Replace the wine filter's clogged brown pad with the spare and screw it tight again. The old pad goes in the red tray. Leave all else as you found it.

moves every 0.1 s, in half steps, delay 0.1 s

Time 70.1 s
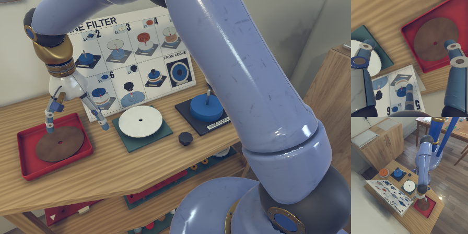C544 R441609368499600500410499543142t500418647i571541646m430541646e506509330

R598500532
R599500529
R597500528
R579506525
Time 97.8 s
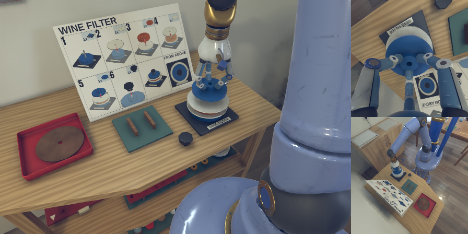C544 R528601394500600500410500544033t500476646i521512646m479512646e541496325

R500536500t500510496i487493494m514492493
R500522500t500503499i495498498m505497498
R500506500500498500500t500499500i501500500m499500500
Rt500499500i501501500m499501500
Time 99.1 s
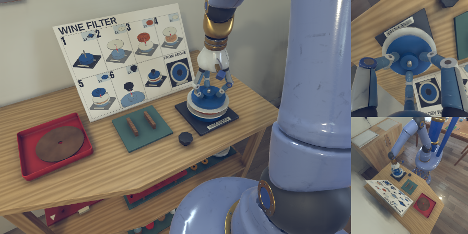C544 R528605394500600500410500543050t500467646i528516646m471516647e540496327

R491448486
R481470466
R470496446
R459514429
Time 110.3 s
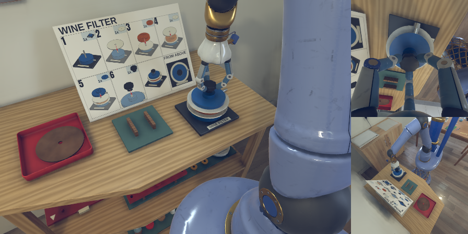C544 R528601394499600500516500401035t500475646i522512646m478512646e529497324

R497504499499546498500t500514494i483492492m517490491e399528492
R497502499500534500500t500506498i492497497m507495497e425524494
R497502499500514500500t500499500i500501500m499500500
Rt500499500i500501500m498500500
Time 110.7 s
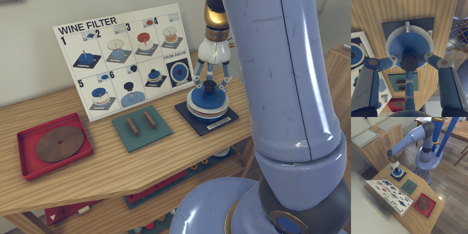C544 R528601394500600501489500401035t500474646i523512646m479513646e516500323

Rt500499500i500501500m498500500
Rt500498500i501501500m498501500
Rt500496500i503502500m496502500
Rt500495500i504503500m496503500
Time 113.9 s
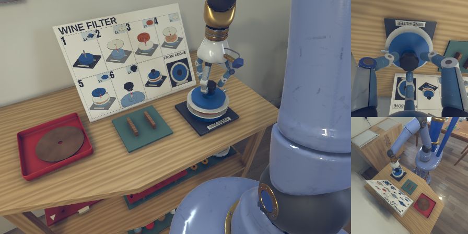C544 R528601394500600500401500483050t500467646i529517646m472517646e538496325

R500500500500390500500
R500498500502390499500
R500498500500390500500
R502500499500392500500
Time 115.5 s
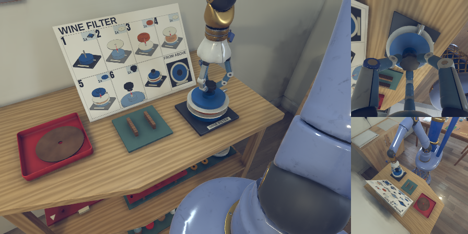C544 R528601394500600500529500404035t500475645i522512645m478513645e562500331

R500498500500590500500
R500498500500604500500
R500498500500610500500
R499498498500612500500
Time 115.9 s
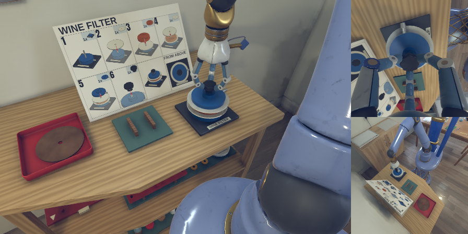C544 R528601394500600500457500410035t500475645i522512645m479513645e557498329

R499498498501612502500
R500498500501610502500
R500498500500610500500
R497498499500610500500
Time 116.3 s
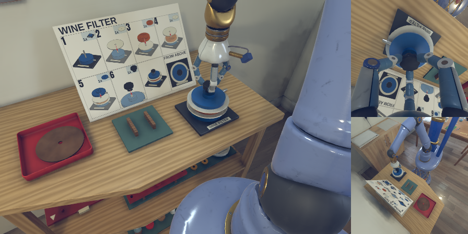C544 R528601394500600500404500472035t500475645i522512645m479513645e551497328

R499498498500610500500
R500498500498610501500
R498500501501610502500
R498500501501610502500
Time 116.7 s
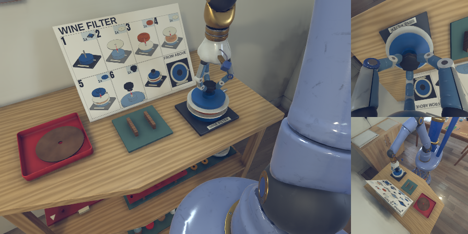C544 R528601394500600500415500552035t500475645i522512645m479513645e547496327

R497498499500610500500
R498498501500610500500
R498500501500612500500
R498500501501612502500i482492492m518489491
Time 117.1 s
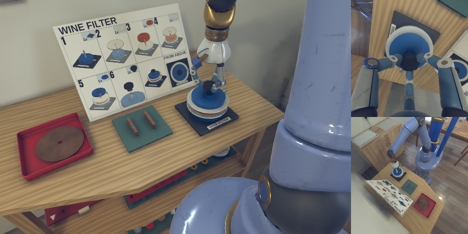C544 R528601394500600500471500596034t500475645i522512645m478513645e545496326

R498498501501610502500
R500498500500610500500
R498500501500610500500e493500498
R498500501500610500500
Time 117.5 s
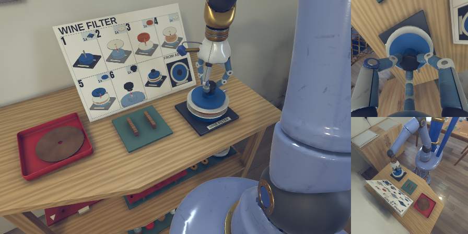C544 R528601394500600500552500586034t500475645i522513645m478513646e541496326

R500500500500610500500
R500500500500610500500
R500500500500610500500
R498500501500610500500
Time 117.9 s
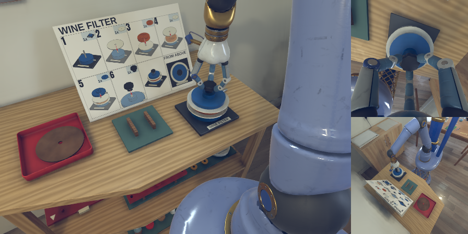C544 R528601394500600500600500509034t500475645i522513645m478513646e538496325

R500500500500612500500
R500500500500612500500
R499500498500610500500
R497500499500606500500
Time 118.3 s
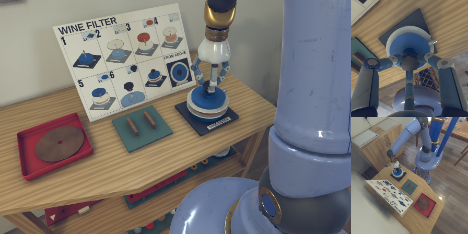C544 R528601394500600500573500432034t500475645i522513645m478513646e535496325

R499500498500592500500
R499500498500580500500
R499502498498570501500e472504498
R499504498498560501500e436510495
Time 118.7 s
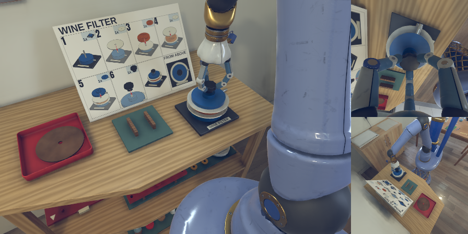C544 R528601394500600500519500402034t500475645i522512645m478512646e531497324

R499504498497550499500e410520493
R497502499499542498500t500509497i487494495m513493494e408526493
R497502499500526500500t500503499i496498499m504498499e439520494
Rt500499500i500501500m499500500
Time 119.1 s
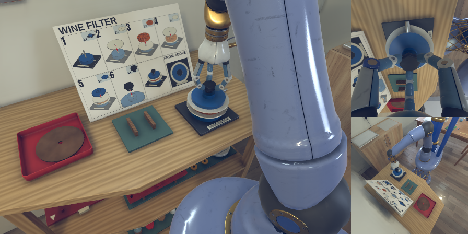C544 R528601394500600500490500401035t500474645i523512645m479513646e517500323

Rt500499500i500501500m498500500
Rt500499500i501502500m498501500
Rt500498500i501502500m498501500
R500500500500500500500t500497500i502502500m497502500
Rm498501500
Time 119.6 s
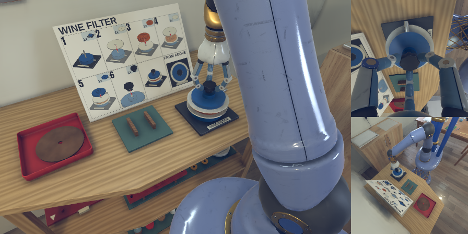C544 R528601394500600500488500401041t500471646i525514646m476514646e514501323

R500500500500494500500m498501500e494502500
R500500500500466500500t500499500i501501500m498501500e489504499
R500500500500436500500t500498501i501501501m498501501
R500500500500412500500i502501501m498501501
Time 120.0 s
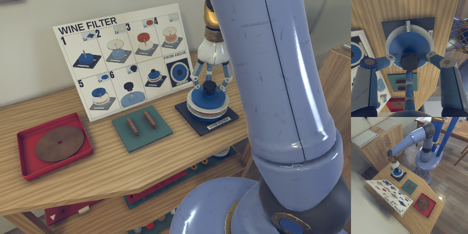C544 R528601394500600500498500400045t500469646i527515646m474515646e513501323

R502500499502398499500
R502498499502392499500t500499500i501501500
R500498500500388500500
R500498500500388500500
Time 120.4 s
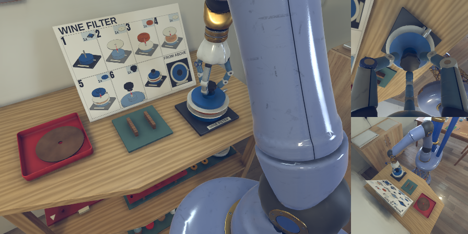C544 R528601394500600500573500432049t500467647i528516647m472516647e520499323

R500500500500390500500
R500498500500390500500
R501498502500390500500
R500498500501390502500
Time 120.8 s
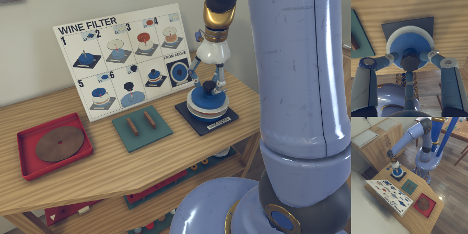C544 R528601394500600500600500499050t500467646i529517647m472516647e524498324

R500500500501390502500
R502500499500390500500
R500500500500390500500
R500500500500388500500
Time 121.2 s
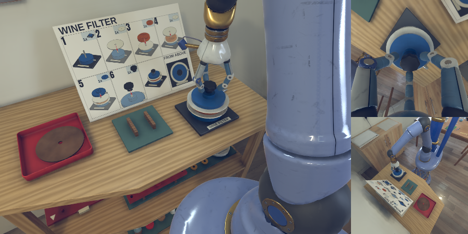C544 R528601394500600500568500573050t500467646i529517647m472516647e529497324

R500500500500388500500
R500498500500390500500
R500498500500390500500
R500500500500390500500
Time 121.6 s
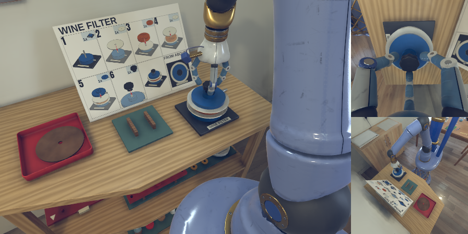C544 R528601394500600500491500600050t500467646i529517647m472516647e533496324

R500500500500390500500
R500500500500390500500
R500500500500390500500
R500500500500390500500
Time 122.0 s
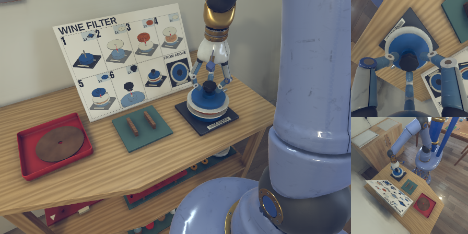C544 R528601394500600500414500552050t500467646i529517647m472516647e536496325

R500498500502388499500
R500498500502390499500
R500500500500390500500
R500500500500390500500
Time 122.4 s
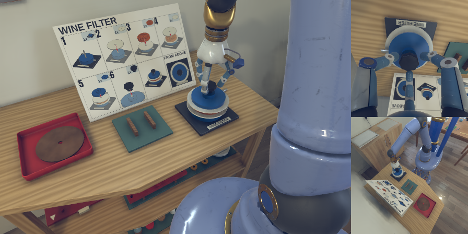C544 R528601394500600500404500471050t500467646i529517647m472516647e539496325

R500500500500390500500
R500500500499390498500
R500500500500390500500
R500498500500390500500
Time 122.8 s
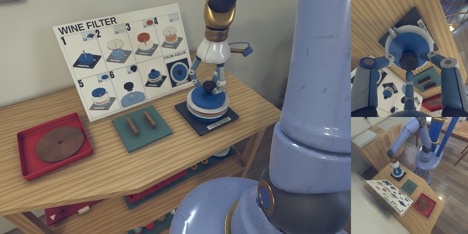C544 R528601394500600500457500410050t500467646i529517647m472516647e542496326

R502500499500396500500t500503500i497498500m503498500e529502506
R500502500500418500500t500509500i492496500m508495500e561508514
R502500499500442500500t500512500i490494500m510495500e586514519
R503498501502456499500t500503499i495497498m505497498e588522520
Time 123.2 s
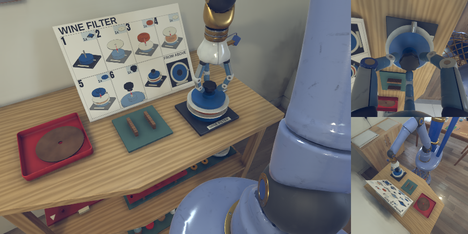C544 R528602394500600499525499403039t500472647i524514647m476513647e554498329

R500498500503474501500t500508496i490494495m512494494e559518515
R500498500t500514493i483489490m520490489
Rt500516493i482488490m523489488
hold
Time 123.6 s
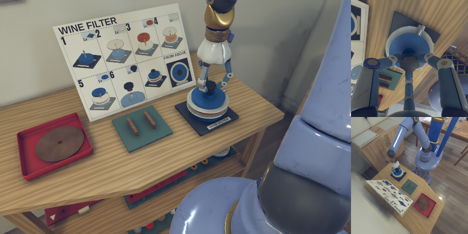C544 R528602394500600501540500408035t500474646i521513646m477512646e562500330

hold
hold
R500496500500530500500e507502502
R500496500500562500500
R500498500500586500500t500510496i488493494m515492493
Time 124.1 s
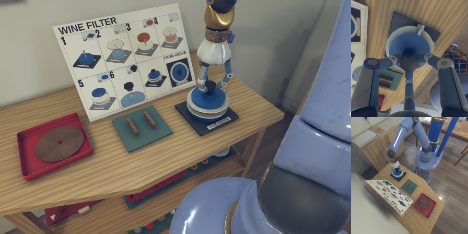C544 R528602394500600500532500405035t500474646i522512646m478512646e562500331

R500498500500602500500t500511496i486492494m517491492
R500496500501610502500t500513495i483491492m519490491
R500498500501610502500t500515493i480489490m520488489
R500498500500610500500
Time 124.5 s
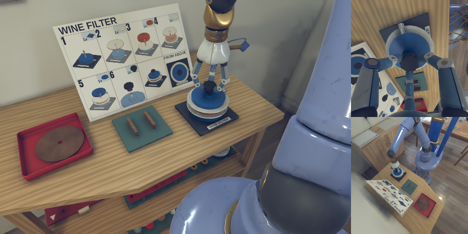C544 R528602394500600501451500413035t500474646i523512646m479513646e556498329

R500498500498612501500
R500496500500612500500t500515494
R500496500500610500500
R499498498501610502500
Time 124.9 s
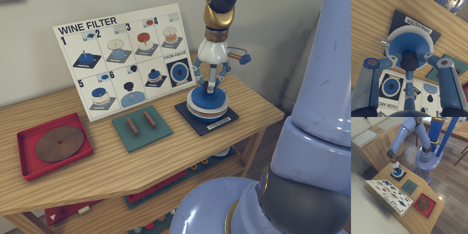C544 R528602394500600500405500468035t500475645i522512646m479512646e552497328

R499498498501610502500
R499498498500610500500i480491491m520488489
R500498500500610500500
R499498498500610500500
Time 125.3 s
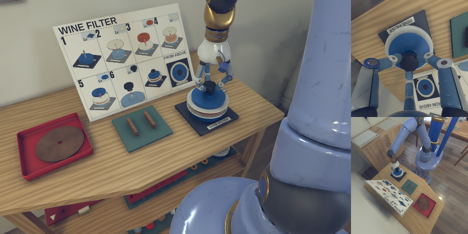C544 R528602394500600500413500549035t500474646i522512646m478512646e548497327

R499498498501610502500
R497498499501612502500
R497498499500612500500
R498498501500610500500
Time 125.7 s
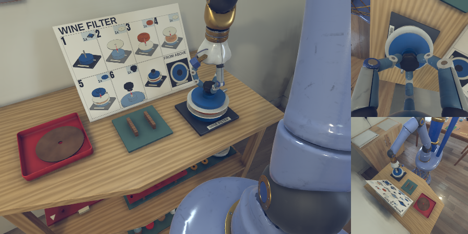C544 R528602394500600500488500599035t500475646i522513646m478512646e543496326

R498498501500610500500
R497498499500610500500
R498498501500610500500e494500495
R498498501501610502500
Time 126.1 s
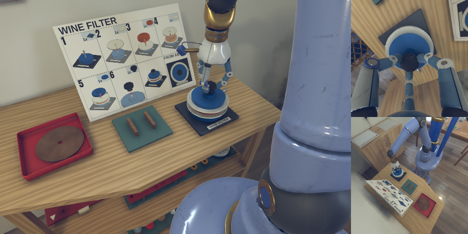C544 R528602394500600500565500576035t500475645i521513646m478512646e540496326

R500498500501612502500t500514494i482489491
R498498501500610500500
R498498501500610500500
R498498501500612500500
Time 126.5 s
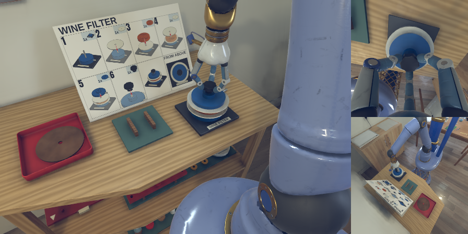C544 R528602394500600500600500502035t500475645i522513646m478512646e538496325

R498498501500610500500
R498498501500610500500
R498498501500608500500
R500498500500600500500
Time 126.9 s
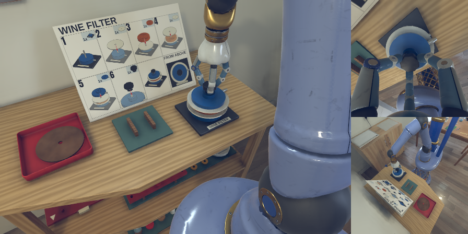C544 R528602394500600500576500435035t500475645i522513646m478513646e535496325

R500498500500590500500
R499500498498578501500e464504499
R499502498498564501500e427512496
R499502498498552501500e403524493
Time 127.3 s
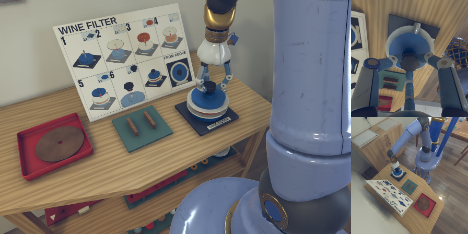C544 R528602394500600500512500401035t500475646i522512646m479512646e526497324

R497500499500538500500t500508497i489495496m511493495e414526494
R498500501500520500500t500501500i499500500m501500500
R500500500500508500500t500499500i500501500m499500500e481508500
Rt500499500i500501500m498500500
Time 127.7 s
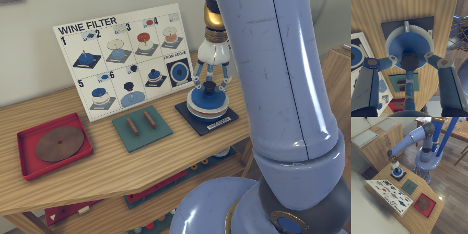C544 R528602394500600500488500401036t500474646i524512646m479513646e515501323

Rt500498500i501501500m498500500
Rt500498500i501502500m497501500
Rt500496500i502502500m497502500
Rt500498500
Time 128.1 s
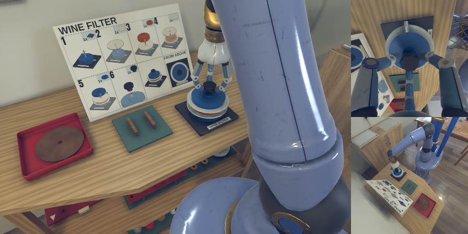C544 R528602394500600500487500401042t500471646i526514646m476514646e514501323

Rt500498500i502501500m497502500
R500502500i502501500
Rt500499500i501501500
Rt500499500i501501500m499501500
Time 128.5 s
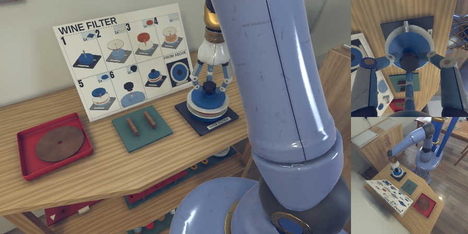C544 R528602394500600500488500401048t500468646i528515646m473516646e514501323

Rm499501500
hold
R502500499500496500500
R502500499500472500500e496502499
R500498500500444500500
R498498501500416500500
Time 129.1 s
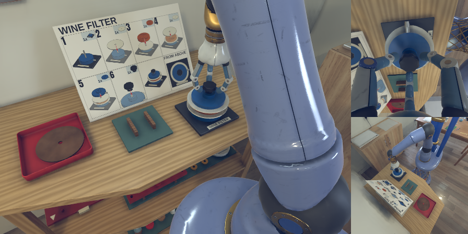C544 R528602394500600500496500400050t500468646i528516646m472517647e514502323

R502500499502398499500
R500498500502392499500
R500498500500390500500
R500498500500390500500
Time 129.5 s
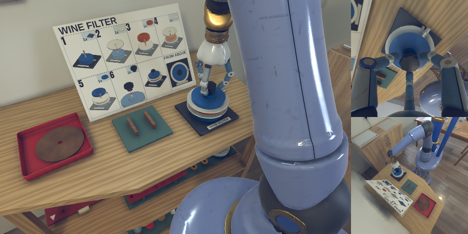C544 R528602394500600500563500422050t500467646i528516646m471517647e519499323

R500498500500390500500
R500498500500390500500
R500500500501390502500
R500500500501388502500
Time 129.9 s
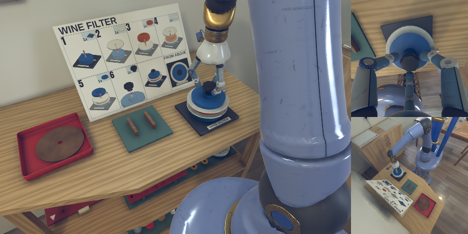C544 R528602394500600500600500504050t500467646i528516646m471517647e526498324

R502498499500390500500
R500498500500390500500
R500500500500390500500
R500500500502390499500
